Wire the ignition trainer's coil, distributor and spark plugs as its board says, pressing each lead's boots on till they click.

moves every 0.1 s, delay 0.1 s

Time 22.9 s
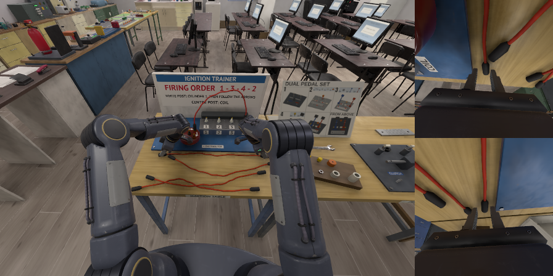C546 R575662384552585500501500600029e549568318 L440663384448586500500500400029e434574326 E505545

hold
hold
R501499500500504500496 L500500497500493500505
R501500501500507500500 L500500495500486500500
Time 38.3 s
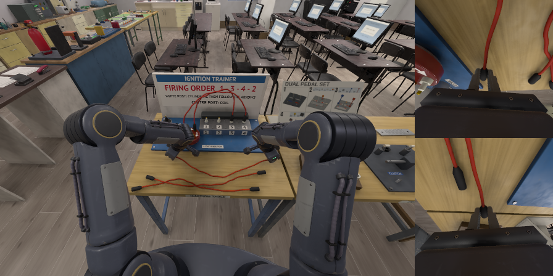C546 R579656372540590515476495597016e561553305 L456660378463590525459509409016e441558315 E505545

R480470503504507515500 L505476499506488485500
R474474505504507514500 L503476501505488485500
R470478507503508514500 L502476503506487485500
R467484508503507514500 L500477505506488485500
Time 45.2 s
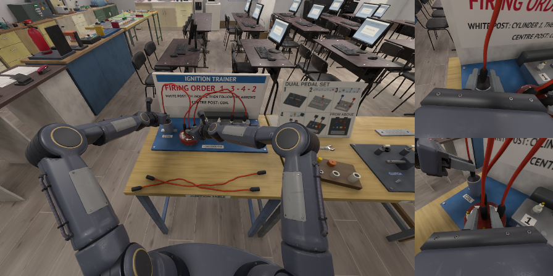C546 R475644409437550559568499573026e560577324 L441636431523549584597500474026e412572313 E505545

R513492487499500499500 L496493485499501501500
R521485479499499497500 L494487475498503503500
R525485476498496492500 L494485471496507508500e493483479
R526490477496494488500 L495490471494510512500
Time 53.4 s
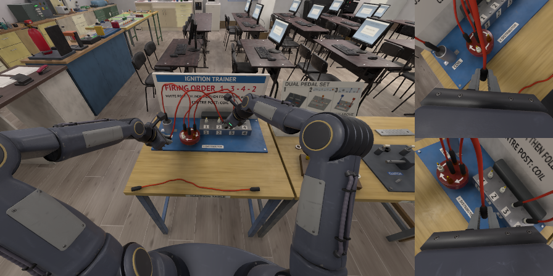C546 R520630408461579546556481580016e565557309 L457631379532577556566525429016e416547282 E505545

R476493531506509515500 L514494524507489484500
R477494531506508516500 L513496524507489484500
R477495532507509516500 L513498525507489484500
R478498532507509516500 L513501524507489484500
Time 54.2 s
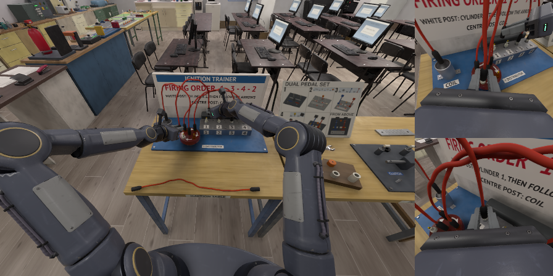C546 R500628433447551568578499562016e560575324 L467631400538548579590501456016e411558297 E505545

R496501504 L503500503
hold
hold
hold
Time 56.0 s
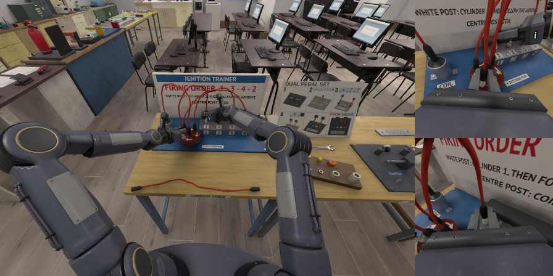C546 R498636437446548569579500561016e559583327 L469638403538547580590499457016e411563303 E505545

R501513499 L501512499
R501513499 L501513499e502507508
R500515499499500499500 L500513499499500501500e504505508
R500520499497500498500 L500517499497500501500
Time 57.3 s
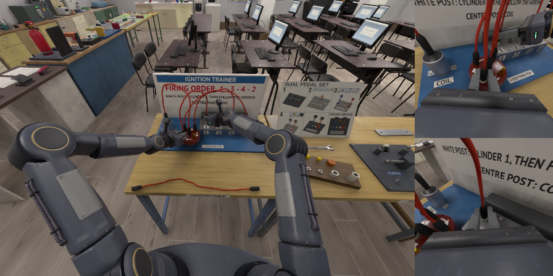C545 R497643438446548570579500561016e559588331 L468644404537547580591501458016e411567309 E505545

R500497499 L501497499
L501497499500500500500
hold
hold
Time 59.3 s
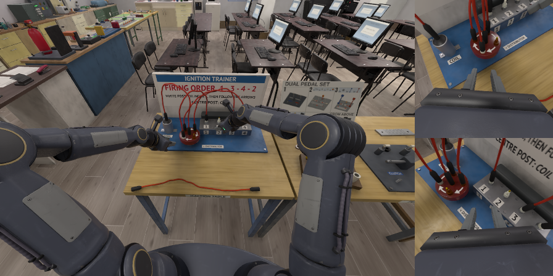C546 R516637406457575551563485576035e566559312 L456638380531575558580513441034e418548287 E505545

R520502458492491484500 L480501472489507514500
R521503458492492484500 L480502472489507514500e503494489
R520503459492492484500 L480503472489507514500
R519502458492491483500 L480502472489507514500
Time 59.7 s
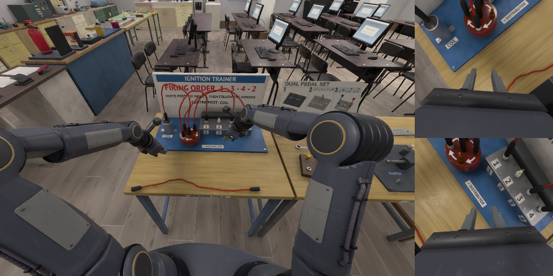C546 R525638390471588538549480585035e564551302 L448639368520588542571517431034e421544280 E505545

R520502459492491484500 L481502472489507513500
R521503457492491484500 L479503471489507514500
R521504458492492484500 L479503472489507513500
R520504459492492483500 L480504472489507513500
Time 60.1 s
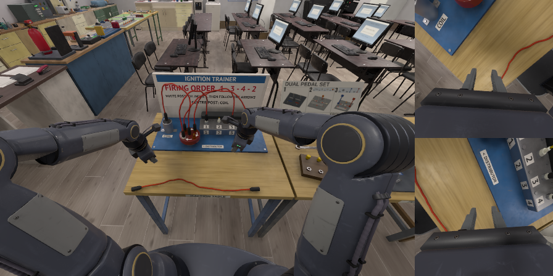C546 R533639373487596526534479592035e562545294 L440640357506596526560518422034e423542277 E505545

R520504459492492483500 L479504472488507514500
R521504459493492484500e499493485 L480505472489507514500
R521505458492491484500 L479507473489507514500
R521506459492491484500 L480509473489507514500
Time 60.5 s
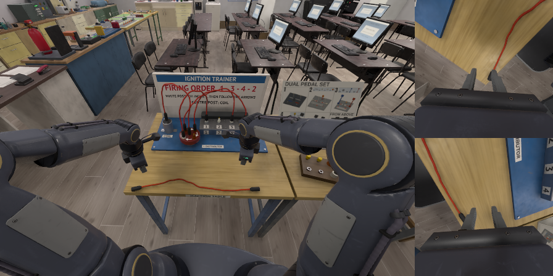C546 R542641357508598516518483597035e561541287 L432642346489599510549514414034e424541275 E505545

R520509461492492484500 L483514477489507514500
R519514462492492484500 L485519480489507514500
R517522469492491484500 L489524486489507514500
R513528478493492484500 L493526491489507513500
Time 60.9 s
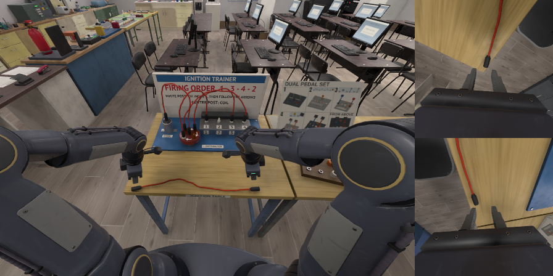C546 R550646342529595508503491600035e559539282 L425649337471596497538508408034e424542280 E505545

R509532487493493485500 L496525495490507512500
R504528494494494488500 L497521497492505510500
R502518497497496493500 L499512498495503507500
R501506499 L500504499
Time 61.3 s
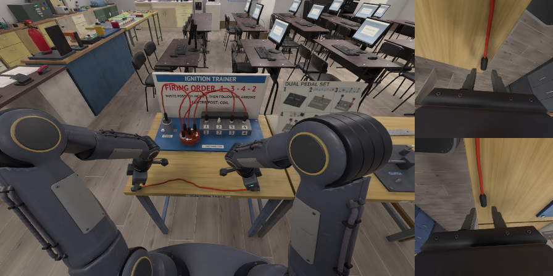C546 R554658337546589504492500600035e548543290 L423659335456589487529500404034e427547294 E505545

hold
hold
R500511499 L501510499
R500521499 L500520500e497511515
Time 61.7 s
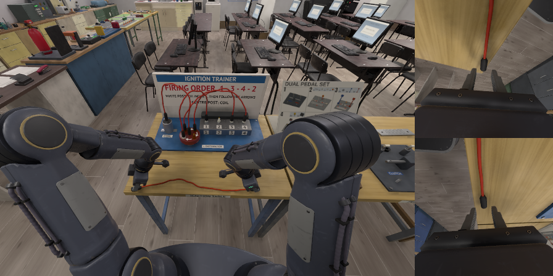C546 R554658337547588505491500600035e546544291 L423659335455588487529500404034e427548296 E505545

R501522499 L500521500e497511516
R500514499 L500513499
R501506499 L501506498
L501502499
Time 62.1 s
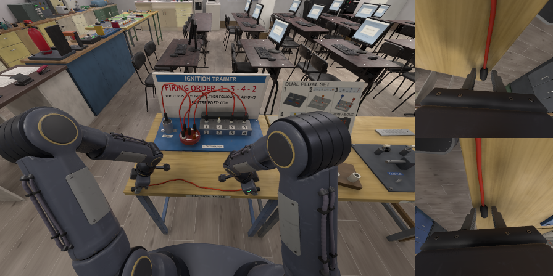C546 R554666337547588504491500600035e542547296 L423667335455588486529500404034e427552301 E505545

hold
R500500499500500500465 L501499500500501500466
hold
hold
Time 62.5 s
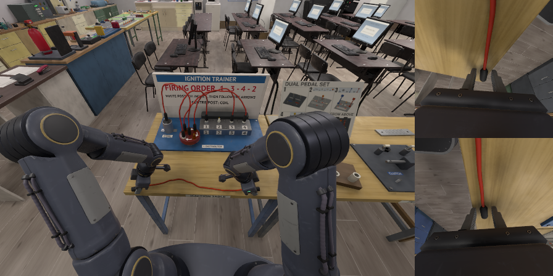C546 R554666337547588504491500600035e542548296 L423667335455588487528500404032e427552302 E505545

hold
hold
hold
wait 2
R498483499502502504500 L502486500503498497500
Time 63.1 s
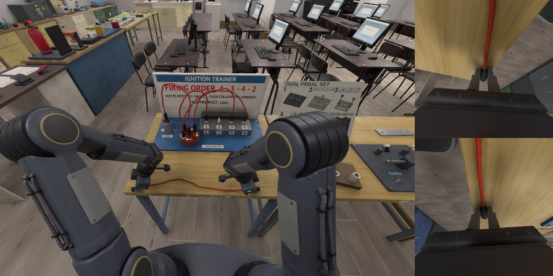C546 R554666337547588504491500600016e541548296 L423667335455588487528500404016e427552302 E505545

R495468500504504507500 L505473501506496494500
R493458502506507512500 L508464501509493490500
R492460506507509514500 L509465503511492488500
R490463515508509516500 L512466507512491487500
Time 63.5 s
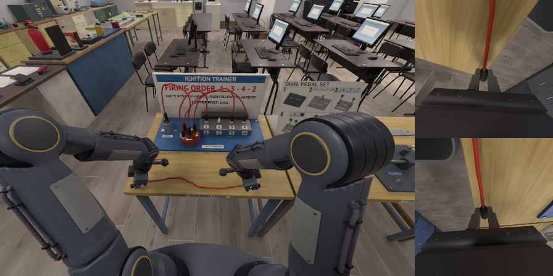C546 R552656338539592506497495600016e550542288 L425658336462592491533505406016e425547292 E505545

R489468523508509516500 L515468511512491488500
R488474531509509516500 L519472516512491488500
R487479537509510516500 L523476520513491487500
R487484539509509516500 L526481521513492487500
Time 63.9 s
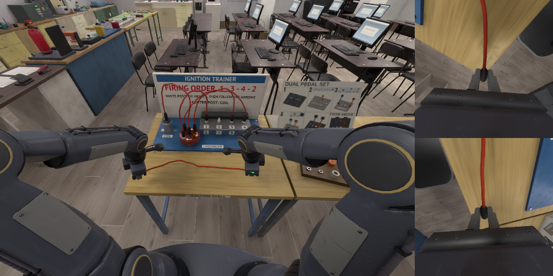C546 R547643347518598513513485598016e561538281 L431645341479598505546514413016e425541278 E505545

R487486542509509516500 L528484524513492487500
R488488542509509516500 L529486525513492487500
R487490542509510516500 L529488525513491487500
R487490543509510516500 L529489526513491486500
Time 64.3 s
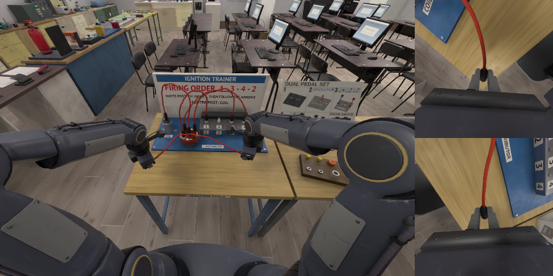C546 R541637363498597523530479593016e563540285 L441639350495598521559520422016e425540274 E505545

R488491542509509516500 L529491526512492487500
R488491542509509516500 L529491527513492487500
R489492542509509516500 L529492526513491487500
R488492543509509516500e511515521 L529492526513491487500
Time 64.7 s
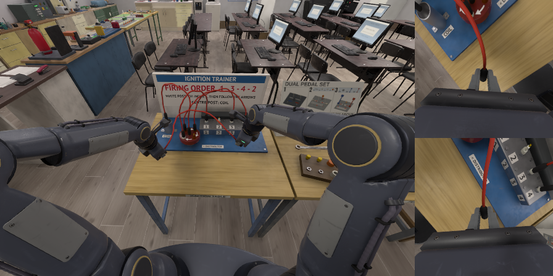C546 R536634381481592535547477585016e565544292 L453635362508592538572521434016e426540276 E505545

R489492542509509516500 L528493526512492487500
R489492542509509516500 L528493527513492487500
R489492542509509516500 L527493526513492487500
R488493541509509515500 L527492526513492488500
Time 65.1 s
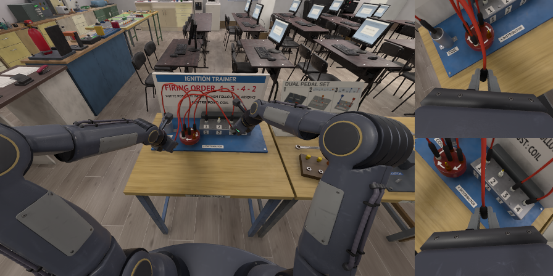C546 R531631399466581548563481576016e569550301 L464632374518581556583517447016e429541280 E505545

R488493542509510516500 L526492528513491488500
R487493542509509516500 L524493529513491488500
R487494543510509516500 L523495529513491487500
R486497542510510516500 L520498530513491487500e519510528
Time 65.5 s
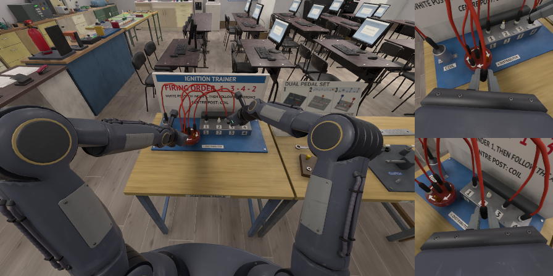C546 R525628416457566562575489565016e570559310 L474629385523566572591511461016e443539287 E505545

R485500540509509516500 L518501531512492488500e511515532
R484504535507507512500 L513505530509494491500e506517533
R485508529504504507500 L510507526506496494500e503517529
R489505516 L505504515
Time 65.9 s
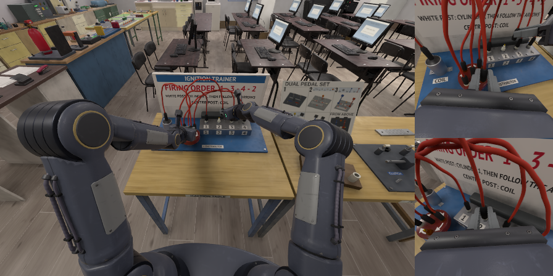C546 R519628433453549574584499554016e571572320 L481630398524549584596502472016e448544298 E505545

R494502505
hold
L500499498
hold
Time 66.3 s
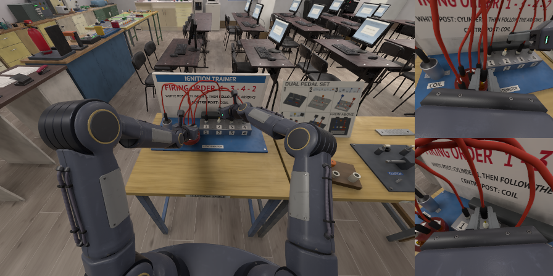C546 R516630437453547575585500553016e568576323 L482631402523547585596500474016e448547302 E505545

hold
hold
R499500499
hold
hold
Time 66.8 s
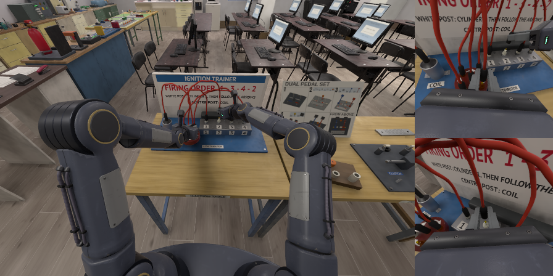C546 R516630437453547575585500553016e568576323 L482632402523547585596500474016e448547302 E505545

hold
R501506498 L500506499502500499500
R501513498 L500512500503500499500e492510514
R501516499500500501500 L500514500e490512514
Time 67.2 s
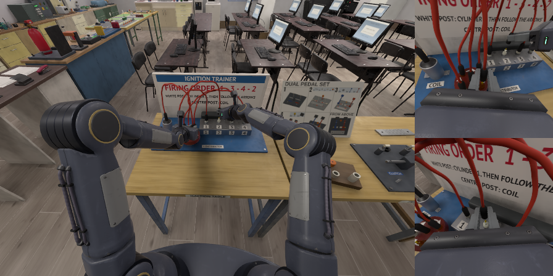C546 R516632437453547575585500553016e568576323 L482633403523545586596500474016e448547303 E505545

R501512499 L499510500e492509510
R501511498 L500510498e495508509
R500510499 L501511498e496508510
R500512499 L500512499e496509511
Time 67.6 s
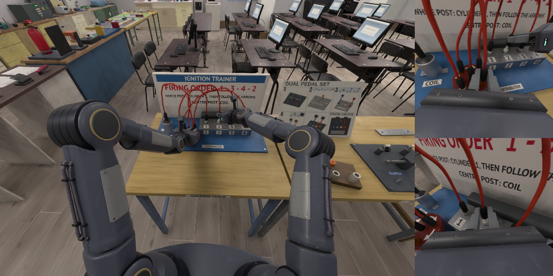C546 R516637437453547575585501553016e571580325 L482638403524545586596500474016e445551308 E505545

R500513499 L500513500e496510511
R500515499499500499500 L500513499499500501500e496509510
R500521499497500498500 L500516499497500501500
R500520499497500498500 L500516498496500501500
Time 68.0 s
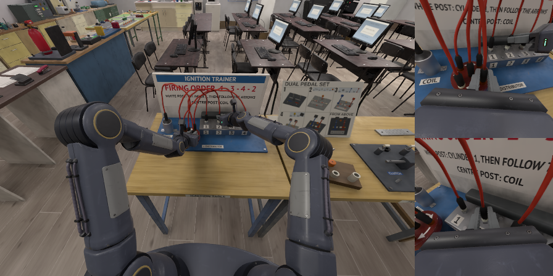C545 R516641437453546575585500553016e572584327 L482642403523544587597501474016e443554312 E505545

R500523499496500498500 L500518498495500501500e498508507
R500522499 L500517498
hold
hold
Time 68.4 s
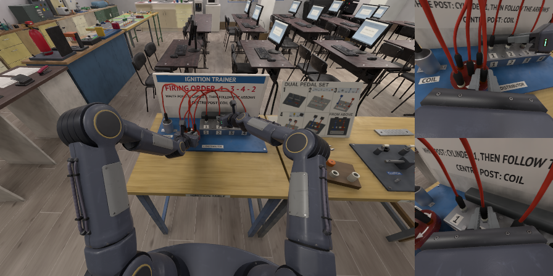C545 R516643438454546576585500552016e571585328 L482643404523544587597501474016e442556315 E505545

R500508499497500499500 L500506499497501500500
R500499499499500500500 L500499499499501500500e491501498
R499497499 L500497499e491501499
L500497499500500500500
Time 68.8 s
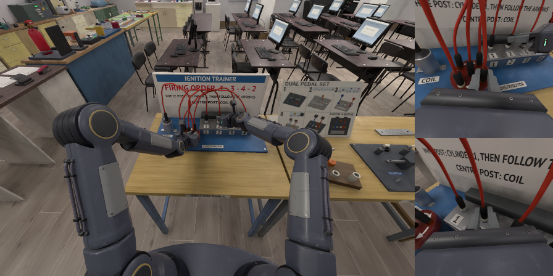C546 R516642437453546575585500552016e572584327 L482643403523545586596500474016e440556312 E505545

hold
R500496499
R500497499500500500510 L501497499501500500510
R500498499 L501498499
R500499499 L500499499
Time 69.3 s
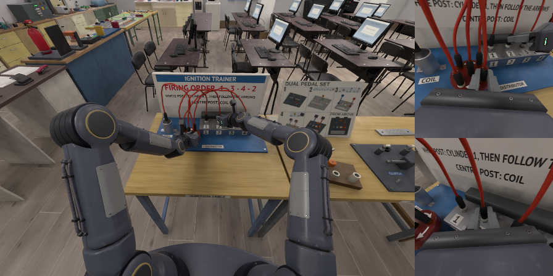C546 R516643437454547575585500552016e571583326 L482643403523545586596500474016e439556312 E505545

L500500499
R501502499
R501501497 L500501497
R503499494 L499499493
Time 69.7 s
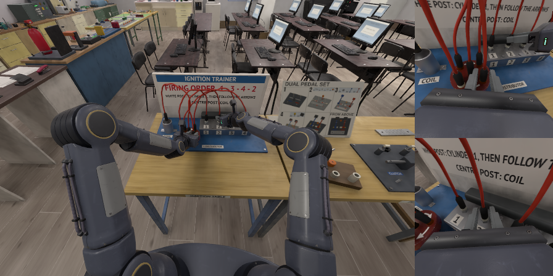C546 R516643437454547575585500552026e571583326 L482643403523544586596500474026e439556312 E505545

R509491483 L495491482
R516482472 L491483469
R519475462499500499500 L488475459498500500500
R518473457496499498540 L488474455495500501540
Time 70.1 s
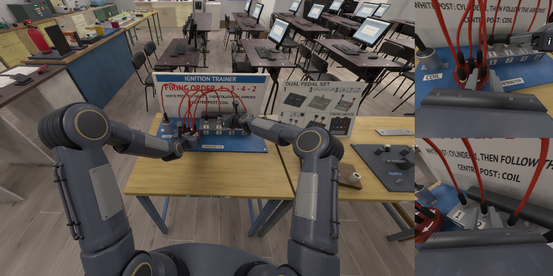C546 R520640431454547575585500552026e577578322 L481640396523544586596500474026e437552307 E505545

R515474455492499495540 L488474453491500503540
R513476455489500494540 L489476454488500504540
R509480464491500495540 L492481464490500503540
R506487476494500497540 L495487476493500502540
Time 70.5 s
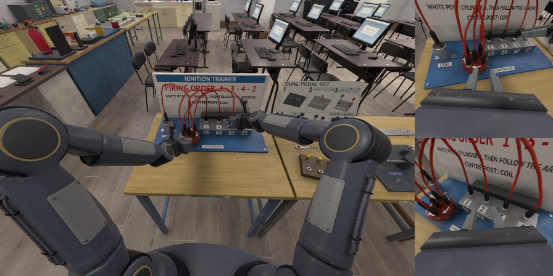C546 R526629414456556570585500553040e578559308 L476630378522554581597501474028e434541286 E505545

R504493485495500498500 L497493484495500502537
R503493486496500498500e493489488 L497492485496500501500
R503491484496500497500e494489487 L497492484496500501500
R503492483496500497500 L497492484496500501500
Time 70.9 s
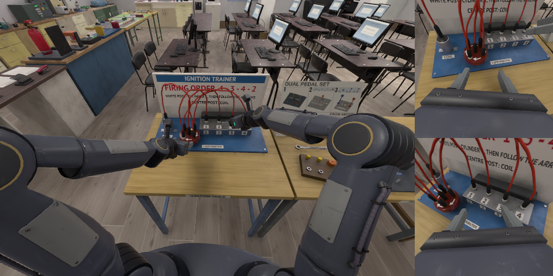C546 R529625406459562566585501553080e574552301 L475626370521561576596500474066e436537274 E505545

R503491485496500498500 L498491486496500501500
R502493487497500499500 L497492488497500501500
R501494488497500498500 L498493488497500501500
R502494489497500498500 L497495488496500501500
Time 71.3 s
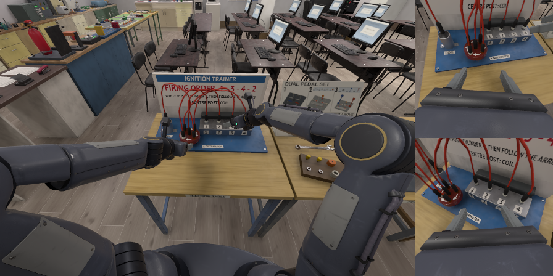C546 R530622400460567563585501553080e572547296 L474622365520565573596500474080e438535265 E505545

R501494489497500498500 L498495488496500501500
R503494489 L498494489497500501500
R502494488498500499500 L499494488497500501500
R502496491498500499500 L499496491
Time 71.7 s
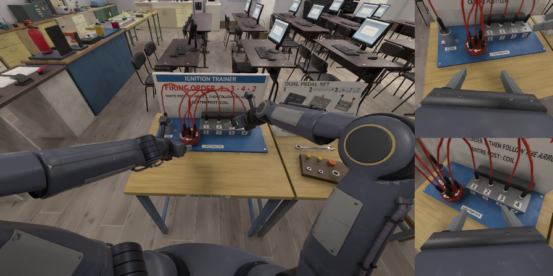C546 R531620396462570560585500552080e571545292 L473620360519569570596500474080e431536261 E505545

hold
hold
R500499500
hold
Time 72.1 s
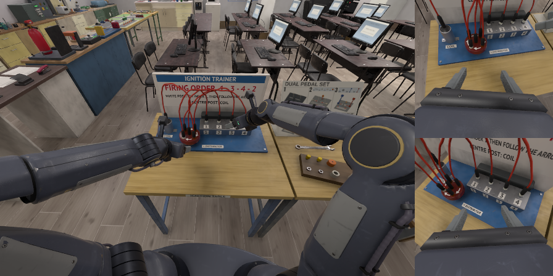C546 R532619394463572559585501552080e570544290 L473620358519570569596500474080e429537260 E505545

hold
hold
hold
hold
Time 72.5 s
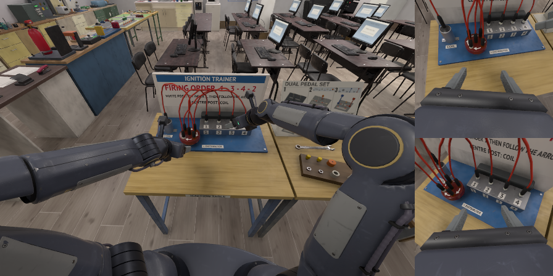C546 R532619394463572559585501552080e570544290 L473620358519570569597500474080e429537260 E505545

hold
hold
hold
hold
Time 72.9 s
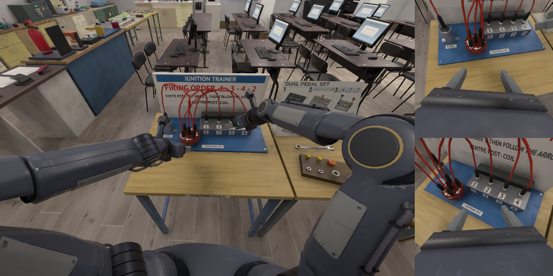C546 R532619394463572559585501552080e570544290 L473620358519570569597500474080e429537260 E505545

done
